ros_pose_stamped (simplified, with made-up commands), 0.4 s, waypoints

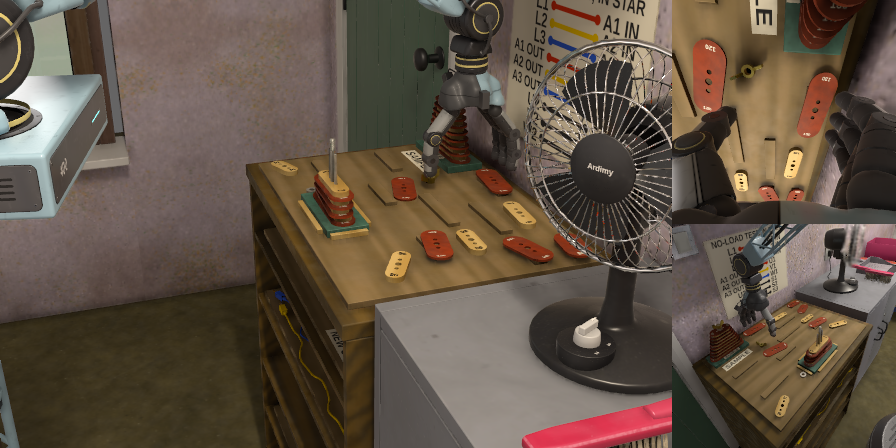R 793 464 69, 2 0 -100, 97 23 2, 130, tips 0 -78 176, 30 75 178, 0 76 178, -30 76 178. Camera 443 -1026 642, 6 90 -42, 100 -7 -1
pose: {position: {x: 0.7930, y: 0.4637, z: 0.0691}, orientation: {x: 0.621, y: 0.784, z: 0.006, w: 0.008}}
gripper: {position: 0.1300}
thumb: {thumb_x: 0.0000, thumb_y: -0.0777, thumb_z: 0.1760}
index: {index_x: 0.0303, index_y: 0.0755, index_z: 0.1777}
middle: {middle_x: 0.0000, middle_y: 0.0756, middle_z: 0.1781}
ring: {ring_x: -0.0303, ring_y: 0.0758, ring_z: 0.1782}

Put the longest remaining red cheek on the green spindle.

pose: {position: {x: 0.8115, y: 0.4626, z: 0.0528}, orientation: {x: 0.621, y: 0.784, z: 0.009, w: 0.007}}
gripper: {position: 0.1289}
thumb: {thumb_x: 0.0000, thumb_y: -0.0773, thumb_z: 0.1759}
index: {index_x: 0.0303, index_y: 0.0756, index_z: 0.1777}
middle: {middle_x: 0.0000, middle_y: 0.0750, middle_z: 0.1778}
ring: {ring_x: -0.0303, ring_y: 0.0750, ring_z: 0.1775}
